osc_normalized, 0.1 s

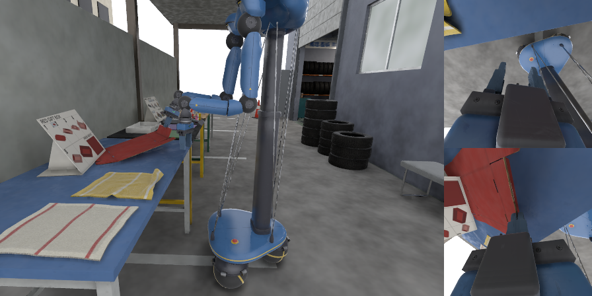R 530 -198 950, 40 21 -89, -77 -44 -45, 2. L 383 198 913, 0 1 -100, -47 -88 -1, 50. Base. Camera 332 1422 1232, -11 -96 -26, -99 11 3

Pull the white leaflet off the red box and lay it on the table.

[-0.050, -0.027, -0.198, 0.063, -0.130, 0.003, 1.00, 0.000, 0.000, 0.000, 0.000, 0.000, 0.000, -0.07, 0.000, 0.000, 0.000]
